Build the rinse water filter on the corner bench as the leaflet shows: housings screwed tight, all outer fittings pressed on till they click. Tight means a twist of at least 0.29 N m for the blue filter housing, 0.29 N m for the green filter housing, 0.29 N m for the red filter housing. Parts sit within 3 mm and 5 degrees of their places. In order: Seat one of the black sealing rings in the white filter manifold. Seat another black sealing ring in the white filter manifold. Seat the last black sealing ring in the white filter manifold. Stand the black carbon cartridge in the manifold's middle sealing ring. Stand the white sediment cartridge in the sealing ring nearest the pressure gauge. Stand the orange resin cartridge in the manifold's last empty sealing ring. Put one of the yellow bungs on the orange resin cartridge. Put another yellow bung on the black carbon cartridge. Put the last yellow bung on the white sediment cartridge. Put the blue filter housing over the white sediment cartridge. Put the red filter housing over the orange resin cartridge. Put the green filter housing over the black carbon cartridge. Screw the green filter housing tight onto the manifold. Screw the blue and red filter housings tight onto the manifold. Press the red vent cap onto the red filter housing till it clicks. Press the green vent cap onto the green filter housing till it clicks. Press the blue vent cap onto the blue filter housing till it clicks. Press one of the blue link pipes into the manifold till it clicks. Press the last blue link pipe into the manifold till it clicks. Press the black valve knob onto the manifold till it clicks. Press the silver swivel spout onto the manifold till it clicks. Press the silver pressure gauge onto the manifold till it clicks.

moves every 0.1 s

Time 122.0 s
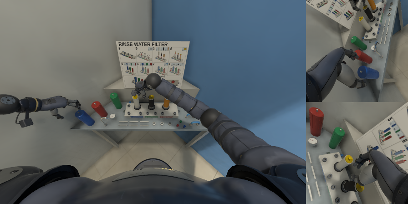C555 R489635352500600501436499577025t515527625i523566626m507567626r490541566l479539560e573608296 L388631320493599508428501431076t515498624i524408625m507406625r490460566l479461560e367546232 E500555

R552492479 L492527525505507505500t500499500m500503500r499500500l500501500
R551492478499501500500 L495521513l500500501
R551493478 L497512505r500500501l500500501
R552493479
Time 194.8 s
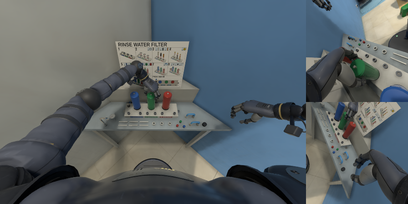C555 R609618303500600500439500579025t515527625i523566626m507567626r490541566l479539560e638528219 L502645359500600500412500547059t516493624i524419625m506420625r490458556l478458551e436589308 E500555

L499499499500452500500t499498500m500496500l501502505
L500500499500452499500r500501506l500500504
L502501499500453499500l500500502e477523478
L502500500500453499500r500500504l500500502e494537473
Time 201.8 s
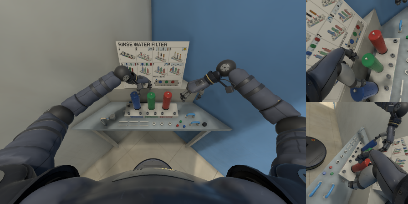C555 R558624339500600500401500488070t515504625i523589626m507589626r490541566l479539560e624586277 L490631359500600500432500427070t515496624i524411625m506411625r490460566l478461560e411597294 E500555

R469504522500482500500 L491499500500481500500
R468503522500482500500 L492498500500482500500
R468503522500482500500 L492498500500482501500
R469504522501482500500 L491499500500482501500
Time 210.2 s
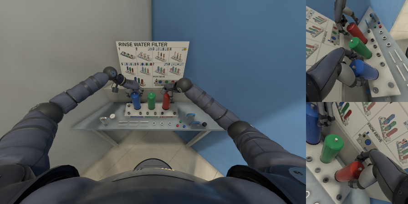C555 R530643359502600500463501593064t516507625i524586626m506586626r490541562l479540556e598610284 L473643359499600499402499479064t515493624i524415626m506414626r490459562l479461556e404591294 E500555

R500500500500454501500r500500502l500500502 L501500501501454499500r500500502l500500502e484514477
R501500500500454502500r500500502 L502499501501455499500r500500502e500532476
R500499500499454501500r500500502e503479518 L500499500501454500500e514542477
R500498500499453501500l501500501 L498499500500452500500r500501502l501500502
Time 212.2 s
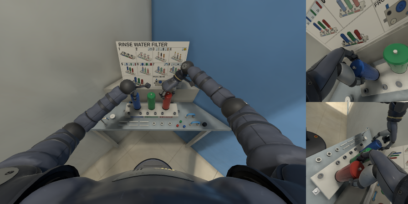C555 R530643359501600500406501466051t515513625i524578625m506578626r490540561l479540555e589594302 L473643359499600500517500401051t515489625i524423626m506423625r490460562l479461555e418614283 E500555

R501500501500553500500e540515470 L501501499500552499500r500500497l500500498
R501500501501552500500i499491499r500501497l500500498 L501501499500552499500
R501500500501550501500e518521471 L500500499500551499500r500499497l500500498
R501500500501548501500r500501498l500501498e501530471 L500500499499548499500e484474511
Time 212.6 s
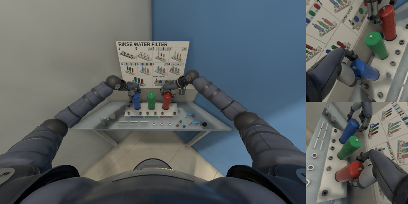C555 R530643359500600500414500550050t515513625i524578625m506578626r490541558l479540553e602601289 L474643359499600500435499424050t515489625i524424625m506423625r490460558l479461553e404604283 E500555

R501500500500547500500 L499501499499546499500
R501500500500547499500 L499501499500546499500t500482498r499499498l500499499
R501500500501547499500r500501499l500501499e481521490 L499500499500547500500
R501500500501549500500 L499501499500549500500
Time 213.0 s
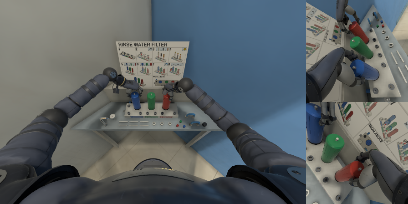C555 R530644359500600500468500595050t516513625i524579626m507578626r490541557l478542551e597612282 L474643359499600500401499484050t515489625i524424625m506423625r490459556l479460552e406597290 E500555

R501500501500551500500 L499501500499552500500
R501500501500552499500r499501499 L499501500499553500500t499482498r500498499l500499499
R501500500500552499500e455509510 L499501500500553500500e543478533
R501500500500539499500e469501512 L499500500500539500500
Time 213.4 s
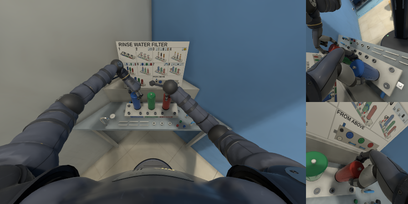C555 R531644359499600500535500594050t516513625i524578626m507578626r490542556l478542551e580619283 L474643359501600501414500551050t515489625i524424625m506423625r490457556l478459551e422590304 E500555

R500500500500518499500 L499500501499517501500
R501500500 L500500501499504501500
hold
Rm500491498r500501500 Lt499483498i499510499
Rt500508499i499496499m500496499 Lt499492499i499505499m500505499
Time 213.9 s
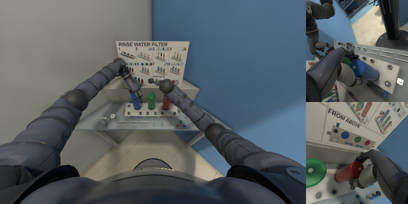C555 R531644359500600500550500587050t516512625i524578626m506578626r490542556l478542551e576618285 L474643359500600500423500563050t515489625i524424625m506423625r490457556l478458551e426588307 E500555

Rt500499500i500501500m500501500r500499500 L500500501500501500500t500501500i499500500m500500501
R501500500500500500500t500498500i500502500m500502500r500499500 Lt500502500i500498500m500498500
Rt500498500i500503500m500503500 Lt500503500i500497500m500497500
R500500500500487500500t500497500i500504500m500504500 L500500501500487501500t500504500i500497500m500497499
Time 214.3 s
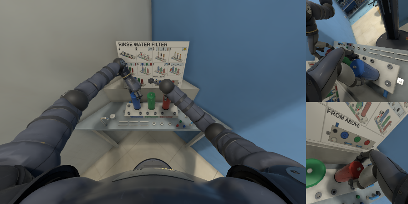C555 R531643359500600500548500588056t516509625i524581625m507580626r490542556l478542551e576618285 L474643359500600500422500562056t515491624i524420626m506420626r490457556l478458551e426588307 E500555

R498500501500465500500t499495500i500506500m500507500r500499502l500499502 L500500500500465501500t500504500i500493500m500493500r500502502l500501502
R499500500500451500500t499497500m500505500r500499503 L499500499500451500500t500501500r500501504l500501503
R499499498500447500500r500499507l501498505e546483496 L499499499501448500500t500499500m500496500r500502507l501502506e456514468
R499499498500447500500t499502500i499501500l501497504 L500499500501448500500l500500504
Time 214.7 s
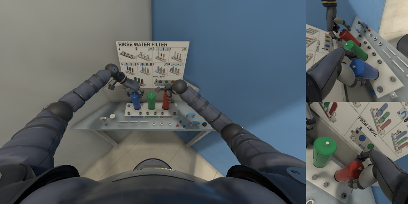C555 R531644359502600500479501598065t516506625i524586625m507586626r490540561l478540555e592614283 L473643359499600500400499496064t515493624i524414626m506414626r490459561l478460555e411594296 E500555

R499499500500448501500i499500500l501498505 L501500500500449499500r500500504l500500502
R500500501499449502500r500500502l500499504 L502500500500450499500r500500502l500500502e487524471
R500499501499450502500r500500502l500500502 L501500501501450499500r500500502e505538470
R500499500500450501500r500500502l500500501 L500500501501450500500r500500502
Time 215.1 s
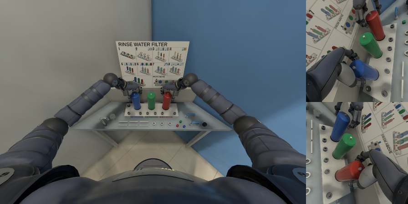C555 R530644359502600499423502563064t515507625i523586625m507586626r490540564l478539559e602604286 L474643359500600499424500435064t515493624i524414626m506414625r490459564l478460557e405604284 E500555

R500499499500450501500r500500502 L499500500501450501500r500500502l501500501e516525486
R499499499499449501500 L499500500500449500500r500501501l501500501
R499499501499448501500 L499500501500448500500r500501501
R499500501499448501500t500504500i500495500m500495500 L499500501500448501500t500495500i499505500m500505500l500501501
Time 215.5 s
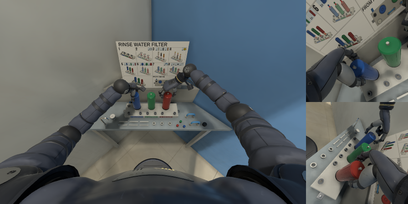C555 R530644359501600500402501482063t515508625i523586625m507586626r490540566l478539559e594597297 L473643359501600500501500400064t515492624i524414626m506414625r490460566l479460559e414614280 E500555

R499500500499448501500 L500501500500447501500
R500499499500456501500i500495500m500495500 L500500499500455502500m500505500
R500498499500476500500t500503500i500495500m500494500 L501499499500476502500t501501500i500505500m500505500
Rt500503500i500495500m500494500 L501500500i500505500m500505500
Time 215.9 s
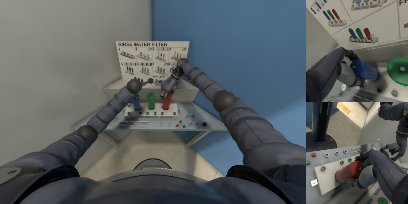C555 R530643358500600500423500436054t515511625i524580626m507580626r490540566l478539559e580590307 L473643359500600501550500413055t515491624i523421626m506421625r490460566l478461559e430619282 E500555

R500500499500499499500t500504500i501500500m500499500 L501500500499499501500i500505500m500505500
R501500500i500498500m500497499 L501500499t500499500i500501500m500501500
Rt500512499i500495499m500494498r500500497l501501498 Lt500493500i500503500m500503499r500500499
R501500499500499500500t501517498i499491499m500490497 L501500499500500500500t501486499i500506499m500506498r500500497l501499498
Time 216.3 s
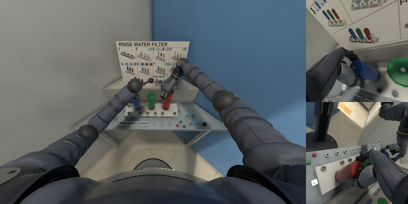C555 R530644358501600500423501436052t515513625i524579625m506580626r490540564l479539558e579590307 L473643359500600500550500414053t515490625i524422626m506422625r490460566l478461559e431619283 E500555

Rr500500497l501501497 L501500499500499500500t501482498i499509498m500509497
R501500500500508500500t501518497i499490499m500489497r500500497 L501500499500508500500m500509498r500500497l501499497
R501500500500529500500i499491499m500489498l500500498 L501500500500529500500t501482498i499510499m500510498r500500497e471494495
R501500500500546500500r500500497l500500498e542518475 L501500500500545500500r500500497l500500498
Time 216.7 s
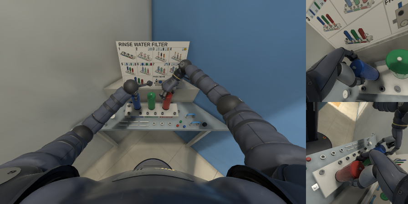C555 R531644359501600500409501459050t515513624i524578625m507579625r490540561l479540555e584593304 L473644359500600500524500403051t515489624i524423625m506423625r490460562l479460556e426618282 E500555

R501500500500552500500r500500497l500500498 L501500499500551500500r500500497l500500498
R501500501501552501500 L501500499500552500500r500500497l500500498
R501500501501552501500r500501497l500501498 L501500499500552499500
R501500501501551500500e520515474 L501500499500551499500r500499497l500499498
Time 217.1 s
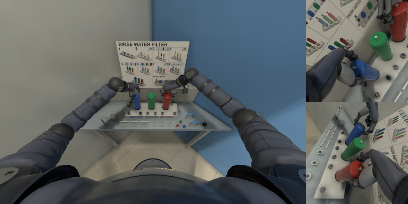C555 R530644359501600499404501526050t515513624i524579625m507579626r490541559l479540553e600600292 L474643359499600500457499410051t515488624i524423626m506423625r490460559l479460554e409610281 E500555

R501500501501549500500 L500501499500549499500
R501500501501548500500r500501499l500501499 L500501499499548499500e490473519
R501500500501549500500 L500501499499549500500r500499499l500499498e497469526
R501500501500550500500 L499501500499549500500
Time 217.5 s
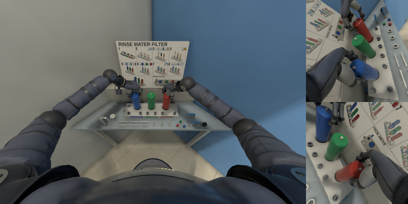C555 R531644359500600500455500589050t515513624i524579625m507579626r490542557l478542552e602607285 L474643359499600500404499471051t516488624i524423626m506423625r490459557l478459551e404598289 E500555

R501500501500551500500i498490499r499501499l500500499 L499500500499551500500
R501500501501552499500 L499501499500553500500r499499499
R501500501501553499500 L499501500500553500500
R502500500500551499500 L499500500499550500500
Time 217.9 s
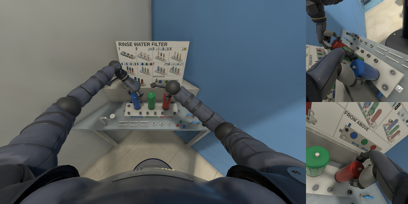C555 R531644359500600500532500595051t516513624i524578626m507578626r489543556l478542551e586615285 L474644359500600501412500547051t516488624i524423626m506423625r490458556l478458551e418592302 E500555

R501500500500533499500 L499500500499533500500
hold
hold
R501499499500500500500 L500500500500501501500
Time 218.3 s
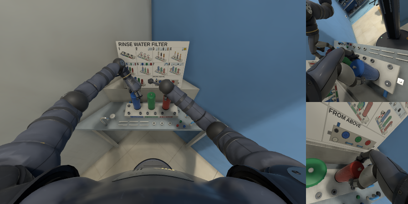C555 R531644359500600500549500587051t516512624i524578626m507578626r489543556l478542551e578617286 L474644359501600500422500563051t516488624i524423626m506423625r490458556l478458551e426589306 E500555

Lt498482498r500499500
hold
Rt500515498i499493499m500493498 Lt498486498i499508498m500508498
R501500500t500506500i500497500m500497500 Lt500495500i500503500m500503500
R501500500500500500500t500499500i500501500m500501500 Lt501501500i500499500m500499500r500501500
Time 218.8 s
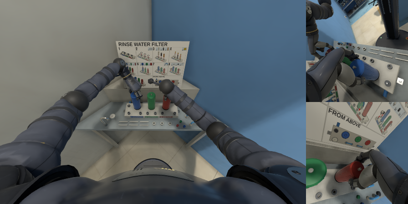C555 R531644359500600500550500587051t516512624i524578626m507578626r489543556l478542551e578617286 L474644359500600500423500564051t516489624i524423625m506423625r490457556l478458551e427589306 E500555

Rt500498500i500502500m500502500 Lt501502500i500498500m500498500
R501500500500498500500t500497500i499503500m500503500 L501500501500498500500t500503500i500497500m500497500
R500500500499480500500t500497500i500504500m500504500 L501500501500481500500t500504500i500496500m500496500
R499500500499459500500t499496500i500506500m500506500r500498503l500499501 L500501500500460501500t499504500i500493500m500494500r500502502l500501501e462514478
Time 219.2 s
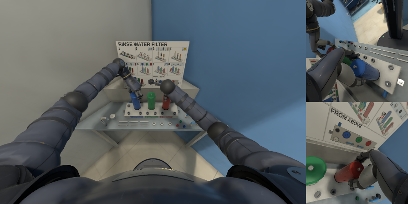C555 R531644359500600500539500592058t517508624i524581626m507581626r489543556l478542551e581617285 L474644359500600500416500554058t516492625i524419626m506419626r490458556l478458551e424590304 E500555

R499500499500449500500t499498500r500498506l501498505 L499500499500450500500t499501500r500501506l501502505
R498499499500447501500t499500500r501498506l501499504 L499499499500447499500i499497500r500501505l500501504
R499499499500448501500r500500503l501499503 L500499499500448499500r500500504l501501506
R500499500500449501500r500500502l501498503 L501500500501450499500r500500502e476514471
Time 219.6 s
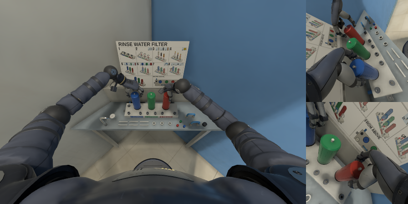C555 R531644359502600499464501593064t516507624i524586626m507586626r490540562l478540555e598610284 L473643359499600499402499480064t516493625i524414626m506415626r490460562l478460555e407596292 E500555

R500500500500450501500t499501500r500500502 L502500500501451499500r500500502l501501504e493528470
R500499500500451502500r500500502e512475515 L501500500501451500500r500500502l500500502e508536472
R500499500499452502500r500500502l500500501 L499500500500452500500r500500502
R500498501500452501500r500500502l500501501 L499499501500452500500r500500502
